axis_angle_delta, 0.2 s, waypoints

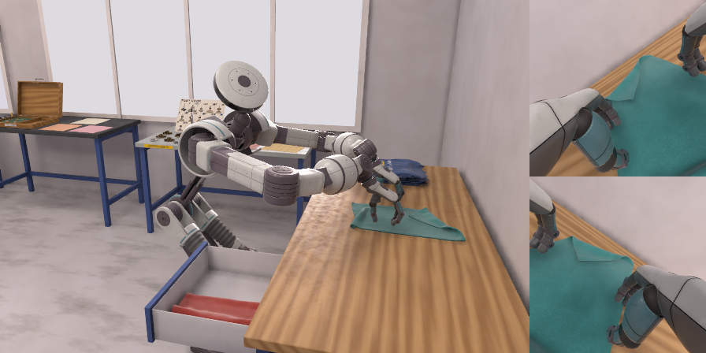R 810 19 851, 1 0 -100, 99 13 1, 52, tips 21 21 153, 30 94 154, 6 95 154. L 783 249 850, 0 0 -100, -99 -12 0, 52, tips 21 -22 153, 30 -94 154, 6 -94 154. Base. Camera 1033 -1717 1587, -38 87 -31, 92 40 0

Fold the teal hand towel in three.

right position: -0.1 0.1 -0.3; rotation: -0.04 0.06 -1.00 0.2; gripper: 5.3; thumb: 0.0 0.0 0.0; index: 0.0 0.0 0.0; middle: 0.0 0.0 0.0
left position: -0.1 0.1 -0.3; gripper: 5.2; thumb: 0.0 0.1 0.0; index: 0.0 0.0 0.0; middle: 0.0 0.0 0.0
base: 0.0 0.0 0.0
